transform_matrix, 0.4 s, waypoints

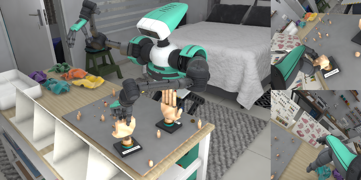R 462 -302 1192, 0 -1 -100, 100 0 0, 96, tips 15 -12 123, 21 106 124, 4 106 125, -13 107 122, -28 104 102. L 600 219 959, -1 1 -100, 22 97 1, 21, tips 15 -27 124, 23 -62 126, 6 -63 125, -10 -43 56, -22 -41 51. Base. Camera 1127 875 1512, -60 -67 -44, -72 69 -6
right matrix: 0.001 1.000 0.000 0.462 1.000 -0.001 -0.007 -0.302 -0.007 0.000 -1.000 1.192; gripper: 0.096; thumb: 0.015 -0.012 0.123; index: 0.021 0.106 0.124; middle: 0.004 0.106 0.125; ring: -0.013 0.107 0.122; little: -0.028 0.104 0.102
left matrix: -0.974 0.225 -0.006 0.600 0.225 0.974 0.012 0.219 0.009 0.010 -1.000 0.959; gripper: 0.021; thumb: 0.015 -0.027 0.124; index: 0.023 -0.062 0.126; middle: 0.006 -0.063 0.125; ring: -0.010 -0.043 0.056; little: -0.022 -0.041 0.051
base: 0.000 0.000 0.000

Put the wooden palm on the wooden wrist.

right matrix: 0.001 1.000 0.000 0.461 1.000 -0.001 0.000 -0.302 0.000 0.000 -1.000 1.192
left matrix: -0.974 0.225 -0.006 0.600 0.225 0.974 0.012 0.219 0.008 0.010 -1.000 0.950; gripper: 0.006; thumb: 0.019 -0.057 0.113; index: 0.021 -0.046 0.120; middle: 0.006 -0.050 0.120; ring: -0.010 -0.043 0.055; little: -0.021 -0.041 0.051
